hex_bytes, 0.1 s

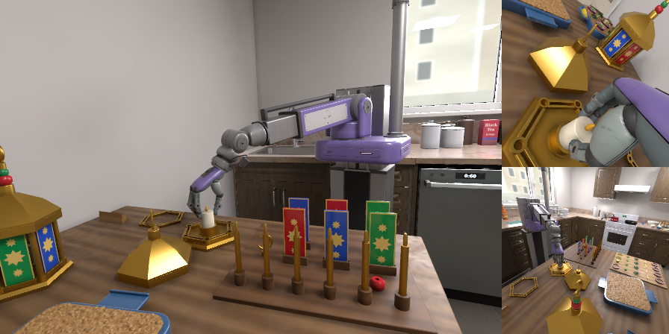R -145 271 752, 0 100 0, -89 0 -46, 32, tips 15 23 122, 21 69 123, 4 70 123, -12 64 120, -28 65 108. Base. Camera 1200, -1 19 98, 100 6 0

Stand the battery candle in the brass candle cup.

800800800800800800D2680B7E58107FA8168067FC812809800800800800800800800800800
